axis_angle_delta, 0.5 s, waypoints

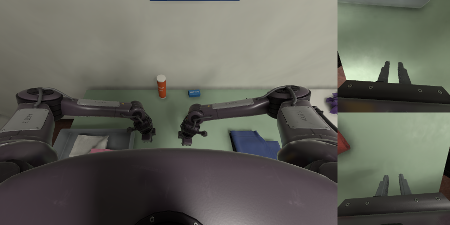R 296 -91 135, -6 7 -100, -100 1 6, 24. L 315 111 134, -6 -7 -100, 100 -1 -6, 20. Base. Head 0 62. Camera 121 -1 842, 47 0 -88, 0 -100 0

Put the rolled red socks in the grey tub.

right position: 2.4 -1.6 -0.3; rotation: -0.08 0.01 -1.00 9.1; gripper: 6.4
left position: 0.0 0.1 0.0; rotation: -0.69 -0.72 0.09 0.1
base: 0.0 0.0 0.0
